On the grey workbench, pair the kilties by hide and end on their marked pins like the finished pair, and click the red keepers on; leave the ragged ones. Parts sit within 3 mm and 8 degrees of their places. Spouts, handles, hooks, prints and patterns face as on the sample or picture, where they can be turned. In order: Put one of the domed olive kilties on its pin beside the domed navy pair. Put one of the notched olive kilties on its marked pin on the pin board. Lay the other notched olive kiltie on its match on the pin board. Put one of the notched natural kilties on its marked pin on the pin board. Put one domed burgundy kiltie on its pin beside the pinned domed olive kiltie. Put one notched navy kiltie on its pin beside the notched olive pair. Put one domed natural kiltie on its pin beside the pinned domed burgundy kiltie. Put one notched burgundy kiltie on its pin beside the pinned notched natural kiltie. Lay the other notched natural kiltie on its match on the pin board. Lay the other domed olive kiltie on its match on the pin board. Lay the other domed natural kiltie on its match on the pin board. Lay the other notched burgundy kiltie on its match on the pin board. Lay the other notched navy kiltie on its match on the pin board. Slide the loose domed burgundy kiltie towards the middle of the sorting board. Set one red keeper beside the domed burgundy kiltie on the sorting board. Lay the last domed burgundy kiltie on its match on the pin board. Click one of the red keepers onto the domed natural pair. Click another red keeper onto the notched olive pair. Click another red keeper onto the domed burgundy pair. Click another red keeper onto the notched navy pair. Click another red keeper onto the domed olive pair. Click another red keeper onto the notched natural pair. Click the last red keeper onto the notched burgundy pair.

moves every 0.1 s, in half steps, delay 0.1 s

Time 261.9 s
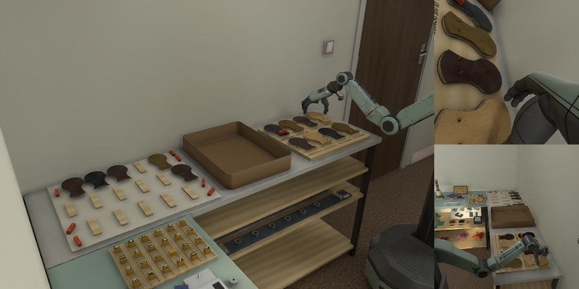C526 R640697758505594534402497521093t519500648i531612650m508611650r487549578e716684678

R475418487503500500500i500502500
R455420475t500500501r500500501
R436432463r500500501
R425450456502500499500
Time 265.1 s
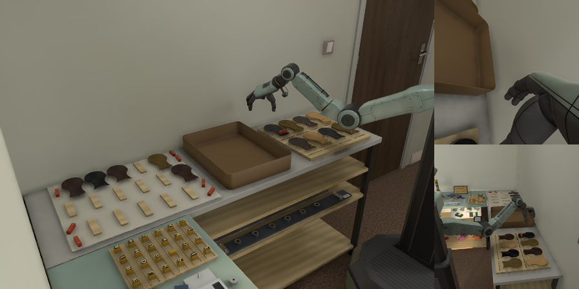C526 R555672707505592538402496521099t520497649i531615650m508615650r487549579e650660646

B556500499
B558500499
B559500500
B561500500
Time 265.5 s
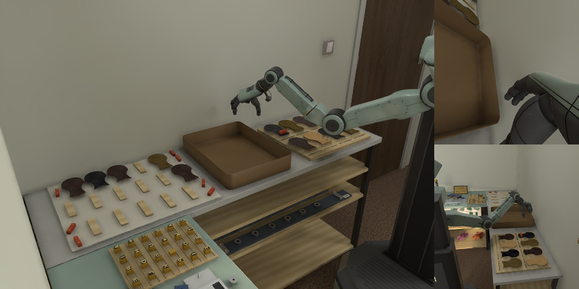C526 R537672695505592538402496521099t520497649i531615650m508615650r487549579e630660633

B562500499
B564500499
B565500499
B566500499
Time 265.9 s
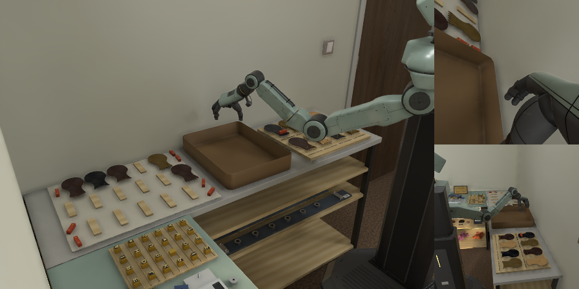C526 R511672679505592538402496521099t520497649i531615650m508615650r487549579e606660618

B566500499
B566500500
B565500500
B565500499
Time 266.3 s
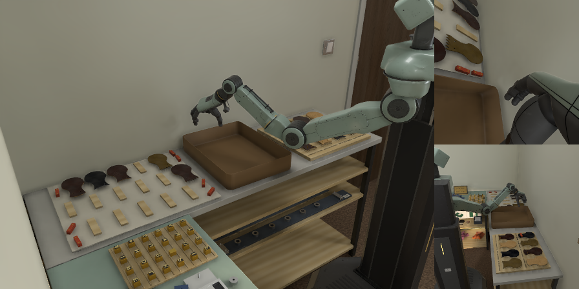C526 R486672663505592538402496522099t520497649i531615650m508615650r487549579e581660602

B564500499
B563500499
B562500500
B561500500
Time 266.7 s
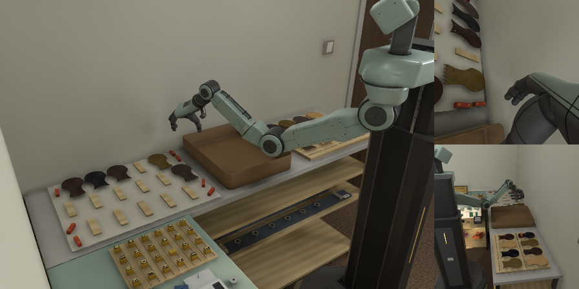C526 R465672650505592538402496522099t520497649i531615650m508615650r487549579e557660587

B559500499
B556500499
B554500499
B552500500
